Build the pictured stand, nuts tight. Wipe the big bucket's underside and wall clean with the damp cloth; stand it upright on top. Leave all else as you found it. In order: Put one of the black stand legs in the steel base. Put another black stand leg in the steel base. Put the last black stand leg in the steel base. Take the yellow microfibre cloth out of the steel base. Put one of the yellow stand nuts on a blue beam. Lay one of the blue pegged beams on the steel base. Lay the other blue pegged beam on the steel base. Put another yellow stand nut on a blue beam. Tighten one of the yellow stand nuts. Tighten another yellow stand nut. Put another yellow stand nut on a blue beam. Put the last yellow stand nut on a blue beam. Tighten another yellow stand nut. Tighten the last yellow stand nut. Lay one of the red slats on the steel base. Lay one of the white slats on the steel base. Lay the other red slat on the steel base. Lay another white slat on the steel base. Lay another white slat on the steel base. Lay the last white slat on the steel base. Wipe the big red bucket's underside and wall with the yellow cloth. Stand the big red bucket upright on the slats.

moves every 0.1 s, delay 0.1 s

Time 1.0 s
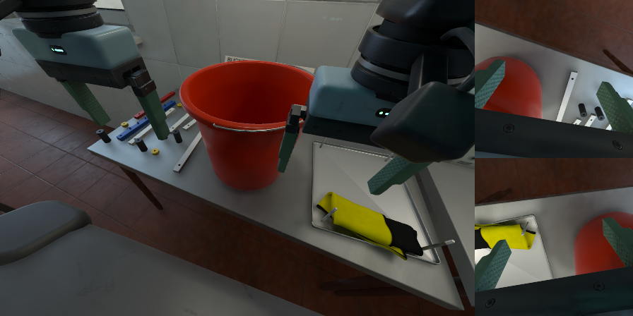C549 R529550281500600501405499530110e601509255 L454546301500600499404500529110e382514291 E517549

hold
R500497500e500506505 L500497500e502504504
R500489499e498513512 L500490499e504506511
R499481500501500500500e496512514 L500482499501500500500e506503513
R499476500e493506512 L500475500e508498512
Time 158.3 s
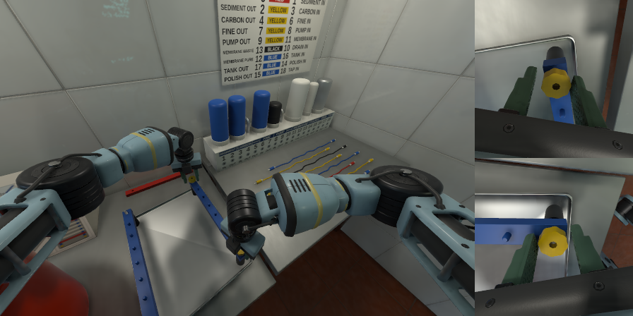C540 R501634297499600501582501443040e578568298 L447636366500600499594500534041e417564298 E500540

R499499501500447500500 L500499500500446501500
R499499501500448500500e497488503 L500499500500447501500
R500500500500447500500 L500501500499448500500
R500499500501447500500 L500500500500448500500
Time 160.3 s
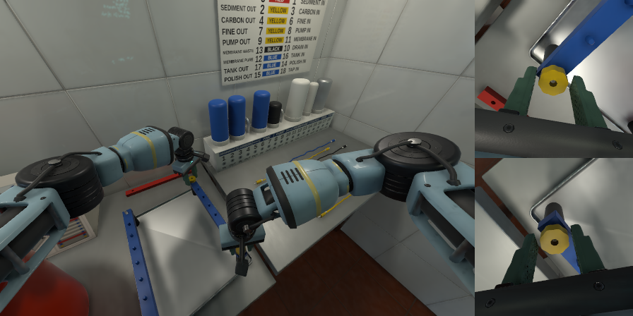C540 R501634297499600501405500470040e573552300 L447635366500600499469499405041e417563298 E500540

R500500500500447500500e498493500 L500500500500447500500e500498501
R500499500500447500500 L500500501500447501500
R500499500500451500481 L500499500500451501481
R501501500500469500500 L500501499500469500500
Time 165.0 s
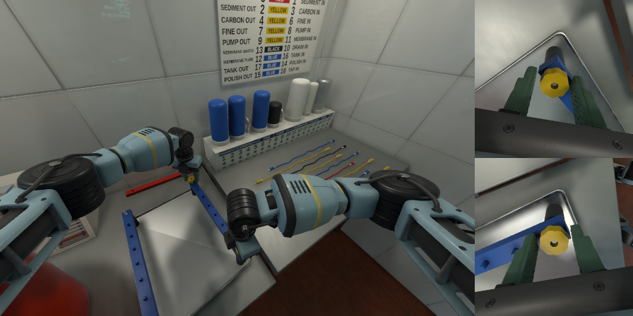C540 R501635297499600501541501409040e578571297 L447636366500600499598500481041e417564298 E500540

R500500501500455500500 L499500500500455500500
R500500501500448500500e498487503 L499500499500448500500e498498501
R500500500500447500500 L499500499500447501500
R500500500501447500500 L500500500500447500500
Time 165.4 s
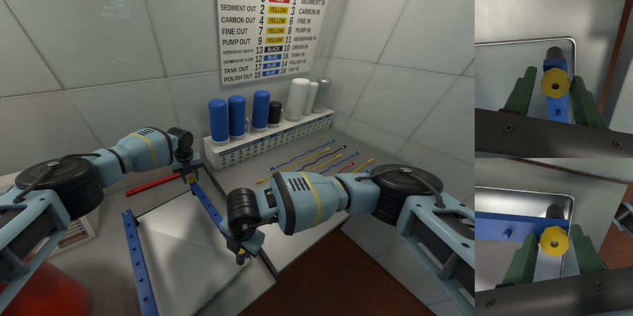C540 R501635297499600501587501451040e577568298 L447636366500600499590501543041e416564298 E500540

R500500500500447500500 L500501500500447500500
R500500500500446500500 L500500500500447500500e501498501
R500500500501447500500 L500500500499447500500
R500499500501447500500 L500499500499447500500
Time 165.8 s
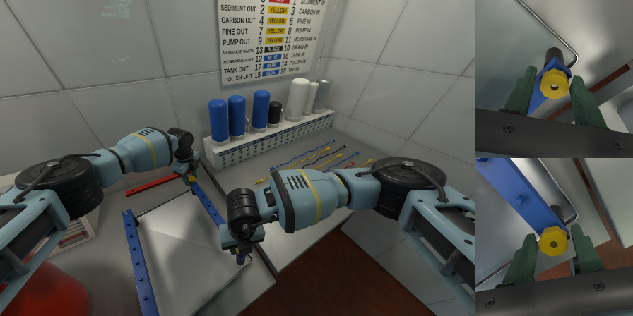C540 R501635297499600501595501530040e577564299 L447636366500600499532501595041e416564298 E500540

R500500500500447500500e497490503 L500501500500447501500e500499501
R500500500500448500500 L500500500500447501500
R501500500500447499500 L500499500500446500500
R500499500500446500500 L500499500500447500500
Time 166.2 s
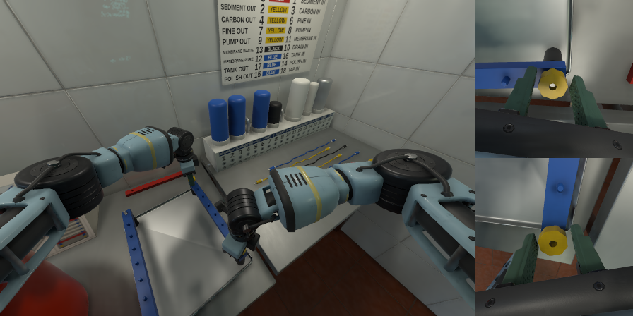C540 R501634297499600501544500590040e576560299 L447636365500600499452501588041e417563298 E500540

R500500500500447500500e498491501 L500501500500447500500e501498500
R500500500500447500500 L500500500500447500500
R500500500500447500500 L500499500500447500500
R500501500500447500500 L500501499499446500500
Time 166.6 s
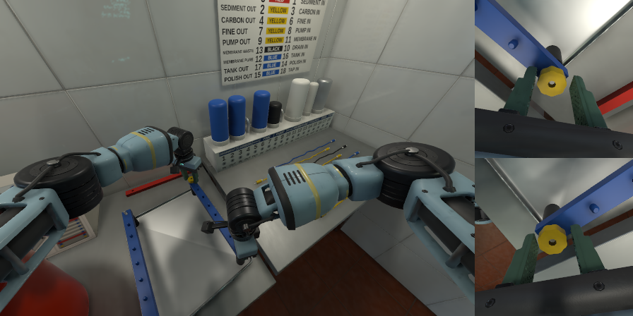C540 R501635297499600501466499594040e575557300 L447636366500600499404500527041e416563298 E500540

R500500500500447500500 L500500500500447500500e501498501
R500499500500447500500 L500500501500447500500
R500500500501446500500e497491501 L500500500500447500500
R500501500500446500500 L501501499499447500500
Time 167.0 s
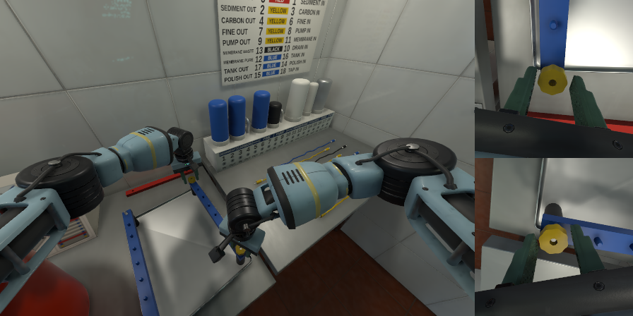C540 R501635297499600500413499549040e574555300 L447636366500600499410500457041e417563298 E500540

R500500500500448500500 L500499500500447501500
R500499501500447500500 L500499501500447501500e501497500
R500500500500446500500 L500500500500447500500
R500500500500447500500 L500500500500447500500
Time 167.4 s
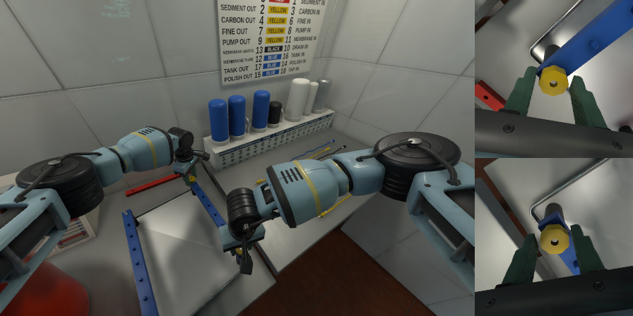C540 R501635297499600501405499470040e573552300 L447636366499600499469499405041e417563298 E500540

R500500500501447500500e497493500 L500501499500446500500e499499500
R500500500501447500500 L500500500500446500500
R500500500500450499482 L500499501500450500481
R500500500500469499500 L499501500500469500500
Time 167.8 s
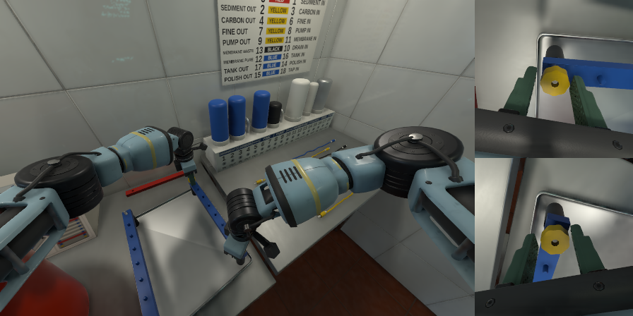C540 R501635297499600501464500407040e572549300 L447636366500600499556499417041e417563298 E500540

R500500500500488500500 L500500500500489500500
hold
hold
L499500501500500500500
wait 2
R501500500500522500500 L499500501500522500500
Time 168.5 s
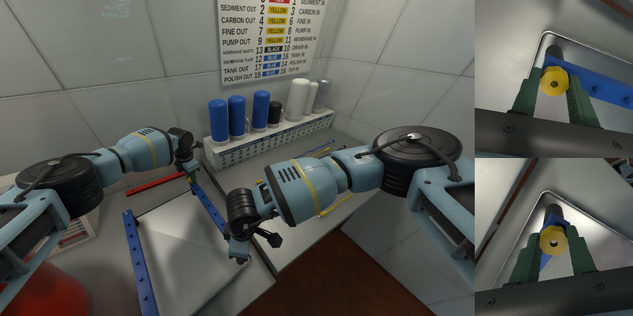C540 R501635297499600501483500401030e571549300 L447636366500600499570499429031e417563298 E500540

R501500500500545500500 L499500501500545500500e501497500
R501500500500553500500 L499500500501553500500
R501500500500553500500e501502500 L500500500501553500500
R501500500500554500500 L500500500500554500500
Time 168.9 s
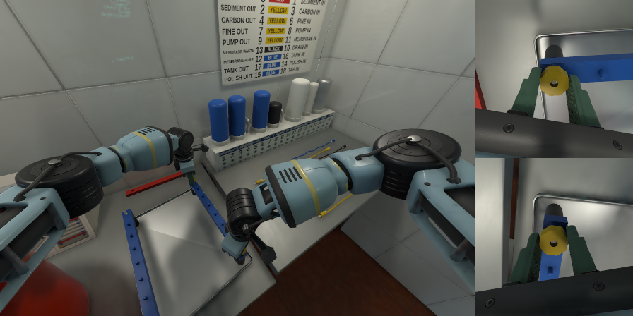C540 R501635297499600501436500423030e572551300 L447636366500600499525499403031e417563298 E500540

R501500500500554500500 L500500500500554500500
R501500500500554500500 L500500499500553500500e500499500
R501500500500553500500 L500500499500553500500
R501500500500554500500e502504500 L500500499500553500500
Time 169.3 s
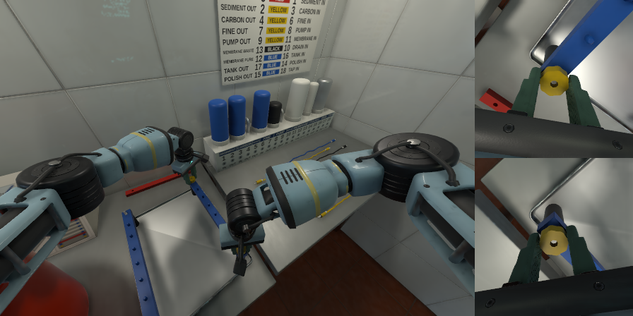C540 R501635297499600501401499484030e573552300 L447636366500600499455499411031e417563298 E500540

R501500500500554500500 L500500499500553499500
R500500500500554500500 L499500498500553499500e498499499
R500500500500554500500 L499500498500554500500
R501500500500553501500 L499500498500553500500
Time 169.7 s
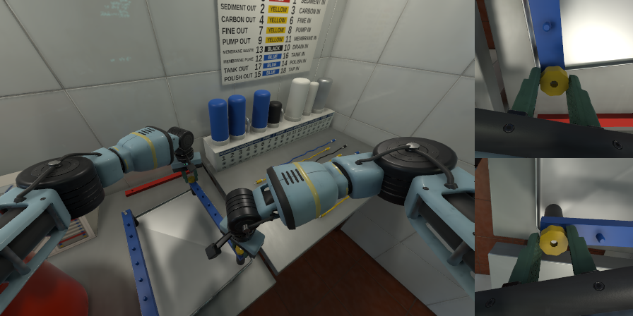C540 R501635297500600500427499568030e574555300 L447636366500600499402500480031e417563298 E500540

R501500500500553501500 L499500498500553500500
R501500500500553500500e502505500 L499500499500553500500e498498500
R501499500500554500500 L498500499499553500500
R501500500500553500500 L498500499500553500500
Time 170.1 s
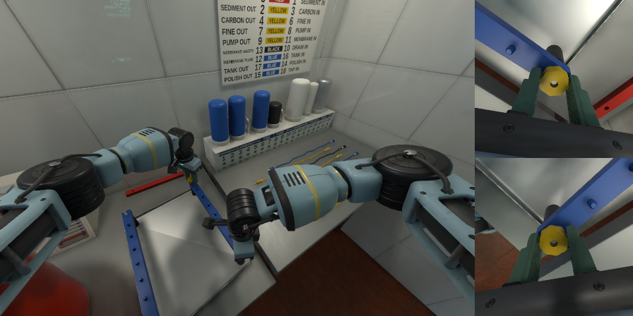C540 R501635297499600500490499599030e575558300 L447636366500600500413500549031e417564298 E500540

R501499500500553500500 L498500499500553500500
R501499500500553500500 L498500499500552500500e500498500
R501499500500553500500 L498500500500553500500
R500499500500552500500e502506499 L498500500500553500500
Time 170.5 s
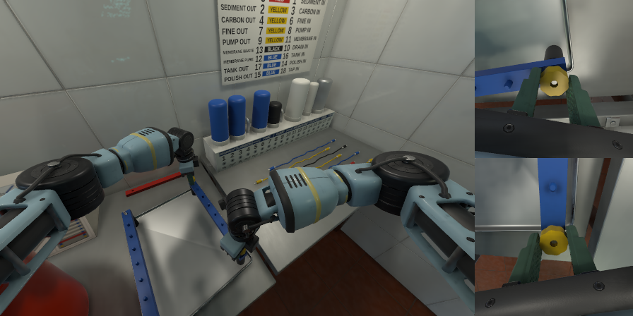C540 R501635297499600501565500576030e576561299 L448636366500600499476501597031e417563298 E500540

R500499500500554500500 L498500500500553500500
R500499500500553501500 L498500500500553500500
R500499500500553501500e503508498 L498500501500553500500e499498500
R500499500500553501500 L498500501501553500500
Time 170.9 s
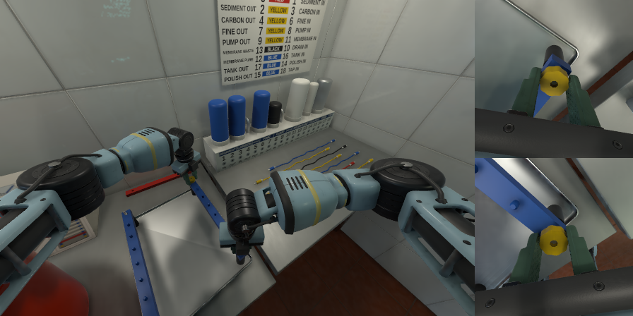C540 R501635297500600501600500496030e577565298 L447636365500600499562501579031e417564298 E500540

R500499500500552501500 L498500501501552500500
R500499500500553501500e503509497 L498500501501553500500
R500499500500550501510 L499500501501550499510
R500499500500531501500 L499500502500531499509
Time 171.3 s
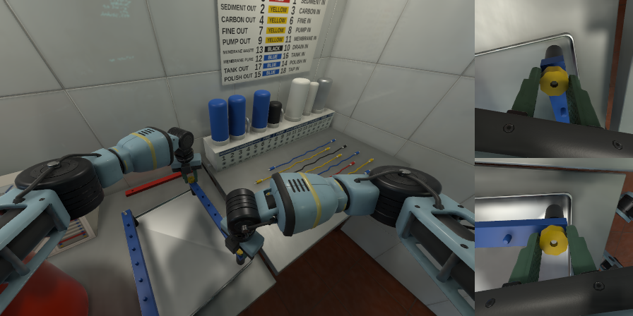C540 R501635297500600501573501432030e577569297 L447636365500600499598501520031e417564297 E500540

R500500500500512501500 L499500502500512500500
R500501500500503500500
hold
hold
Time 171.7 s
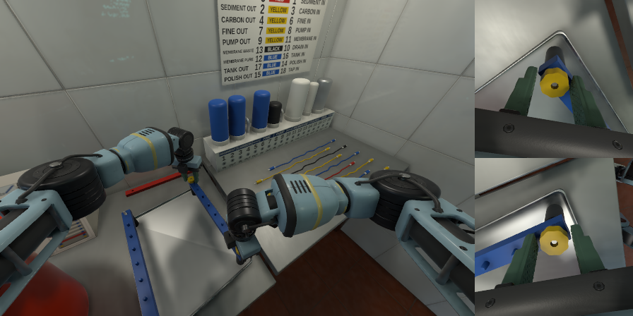C540 R501635297500600501541501409040e578571297 L447636366499600499598500481040e417564298 E500540

hold
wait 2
R500499500500478500500 L500500500500478500500e499497499
R500499501500455500500 L499500499500455500500
R500500501500447500500 L499499500500447500500
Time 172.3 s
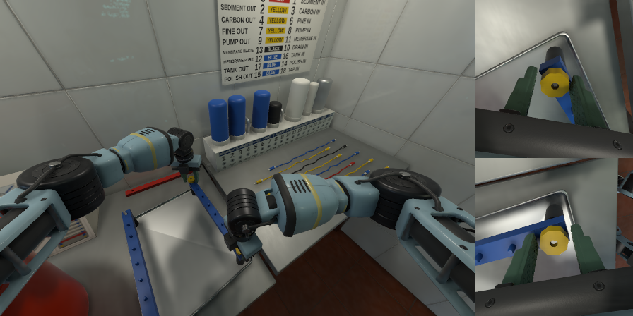C540 R501635297499600501561501421040e578570297 L447636366500600499600500504040e417564298 E500540

R500500501500447500500e498488503 L500500500500447500500e500499500
R500500500500448500500 L501500500500448500500
R500500500500447500500 L501500500500447500500
R500501500500447500500 L500501500500447501500
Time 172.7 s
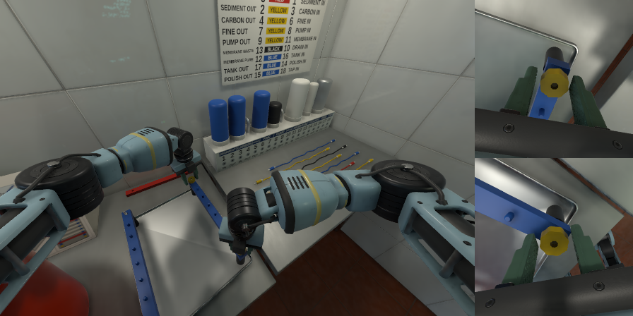C540 R501635297499600500599501489040e577566298 L447636366500600499566501575040e416564298 E500540

R500500500501447500500e498489502 L500500500500447501500e501497501
R500499500501447500500 L500500500500447500500
R500499500500447500500 L500499500500447500500
R500500500500447500500 L499500500499447500500
